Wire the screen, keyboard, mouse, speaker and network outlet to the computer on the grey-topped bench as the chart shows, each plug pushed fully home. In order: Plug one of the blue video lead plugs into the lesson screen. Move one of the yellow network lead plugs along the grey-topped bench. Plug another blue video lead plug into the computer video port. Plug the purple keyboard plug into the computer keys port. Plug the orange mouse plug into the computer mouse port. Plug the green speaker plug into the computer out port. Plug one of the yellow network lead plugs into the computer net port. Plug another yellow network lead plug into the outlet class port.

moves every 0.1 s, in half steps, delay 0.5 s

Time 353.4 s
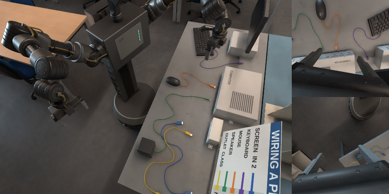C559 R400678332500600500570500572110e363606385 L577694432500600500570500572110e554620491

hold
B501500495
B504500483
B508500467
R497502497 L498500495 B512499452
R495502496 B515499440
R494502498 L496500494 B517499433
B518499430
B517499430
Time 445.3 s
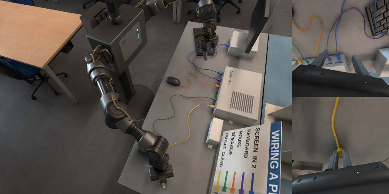C559 R495754269505594467599500517014e446676331 L583724454517597481575500566075e565645527

R564490588502462501500
R566496589502456501500e516486509
R569498593502452501500
R567498592500450500500
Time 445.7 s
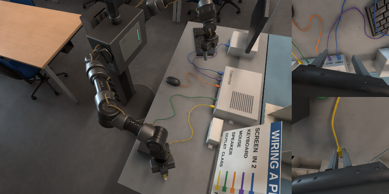C559 R500745281509594466597500525014e441668329 L583724454517597481575500566075e565645526

R567500592500448500500
R568502590500448500500
R569502588500452500500e537492520
R571502589503454499500e546494524
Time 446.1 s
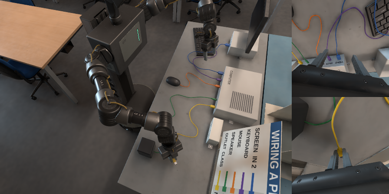C559 R514744299517594471585501552014e444666331 L583724454517597481575500566075e565645527

R572502585503460499500e553498529
R575506578500466500500e559502536
R572508557500476500500
R563510536500486500500
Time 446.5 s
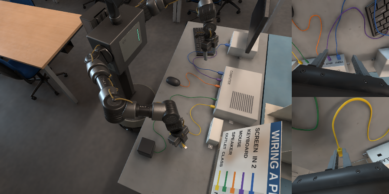C559 R528744317526594478561501579014e451665334 L583724454517597481575500566075e565645526

R544508514
R528508501
R520504493
R517504492
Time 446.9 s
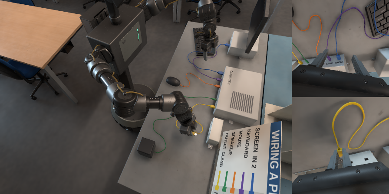C559 R543745333531594486540501591014e463665341 L583724454517597481575500566075e565645527

R510502496
hold
hold
hold
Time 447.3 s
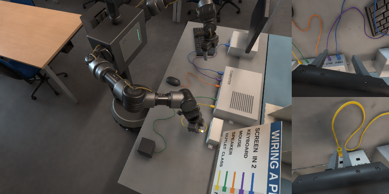C559 R551747334531594487538500592014e470667346 L583724454517597481575500566075e565645526

hold
R500500500
hold
hold
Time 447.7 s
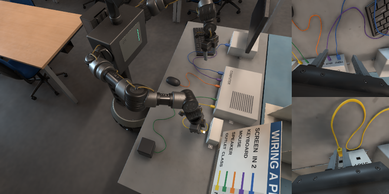C559 R552747333531594487538501592014e471668347 L583724454517597481575500566075e565645527

R501500498
R504498495500498500500
R508498492
R508498491
R506498492
R507496490
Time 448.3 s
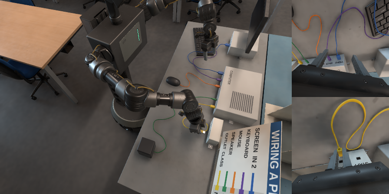C559 R552747333531594487538500592014e471668347 L583724454517597481575500566075e565645527

R507496490
R508498491
R508500492
R509500495
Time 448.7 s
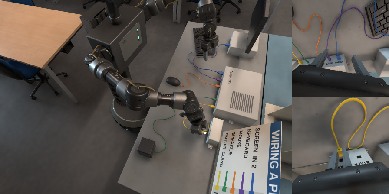C559 R554747332531594487538500593014e472668348 L583724454517597481575500566075e565645527

R509498495
R510498496
R510500496
R513500495501500498500
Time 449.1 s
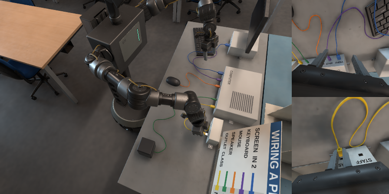C559 R555747330531594487538500593014e474669350 L583724454517597481575500566075e565645527

R516500494
R516500494
R517500492
R519500491
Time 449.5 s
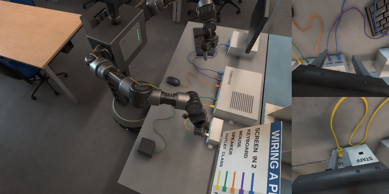C559 R557746329531594487538500593014e477669352 L583724454517597481575500566075e565645526

R524500491
R523500492 L503502499
R503502499499500497500
hold
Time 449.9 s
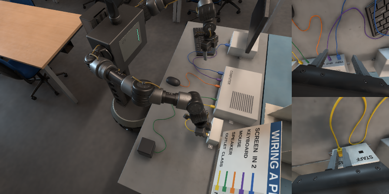C559 R558746329530595488537499593014e479670355 L583723454517597481575500566075e565645526

hold
hold
hold
hold
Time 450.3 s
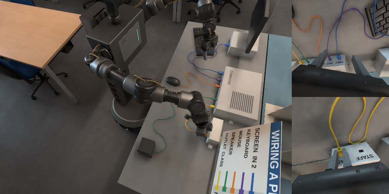C559 R559746328530595488538500593014e481671356 L583723454517597481575500566075e565645527

R502500501499500497500
R497500501 L502502496
R497500503
hold
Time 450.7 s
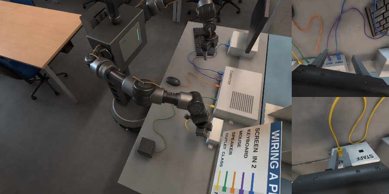C559 R559746328531594488538500593014e479671355 L583723454517597481575500566075e565645527

R497500503 L499498502
hold
hold
R499498502500500500500
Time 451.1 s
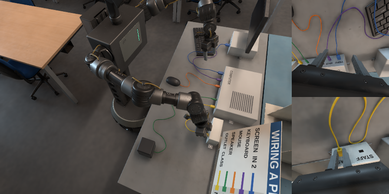C559 R559746328532594487538500593014e478670353 L584724454517597481575500566075e565645526

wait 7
R500498500500500500519
hold
hold
hold
hold
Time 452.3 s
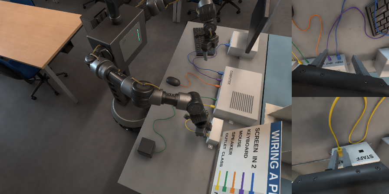C559 R559746328532594487538500593014e478670353 L584724454517597481575500566075e565645526

hold
R484488506
R468472514501500503500
R448456521
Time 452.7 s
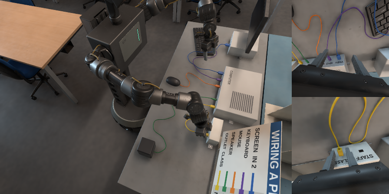C559 R559746328532594487538500593033e478670353 L583724454517597481575500566075e565645526

R437446532501500503515
R424446540502500505500
R419450548503500508537e438456467
R417456552505498509500e443448476
R416460553505500509520e446446484
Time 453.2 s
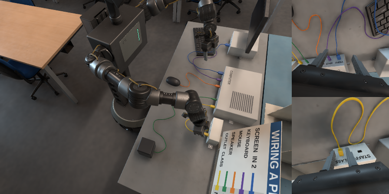C559 R553741331531594487538500593033e472666348 L584724454517597481575500566075e565645526

R419462552503500508500e450444490
R424468550503500508500e456448496
R440476539e465464496
R460486528e477482497
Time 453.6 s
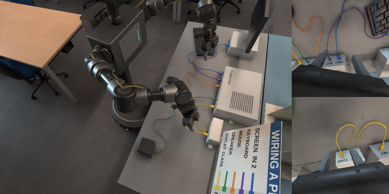C559 R537731340528595489537500593069e459656341 L583724454517597481575500566075e565645526

R479492513
hold
hold
hold
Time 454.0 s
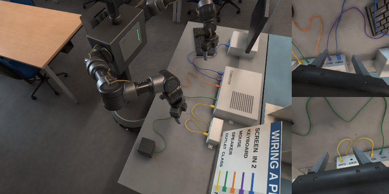C559 R523724350524597490537500593075e449647339 L583724454517597481575500566075e565645526

hold
hold
hold
hold
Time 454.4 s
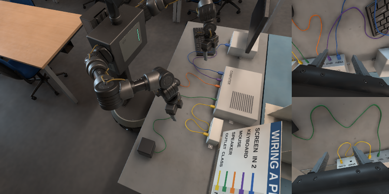C559 R520723351524597490538500593075e447646338 L583724454517597481575500566075e565645526

hold
hold
hold
hold
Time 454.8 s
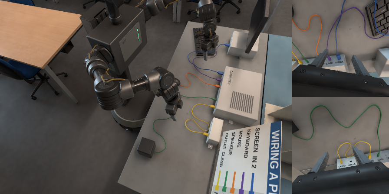C559 R520723351523597491538500593075e447646339 L583724454517597481575500566075e565645526

hold
hold
hold
hold
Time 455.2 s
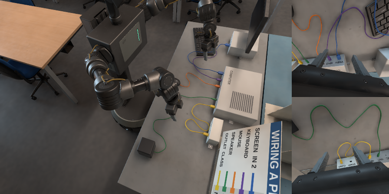C559 R520724351523597491538500593075e447646339 L583724454517597481575500566075e565645526

done
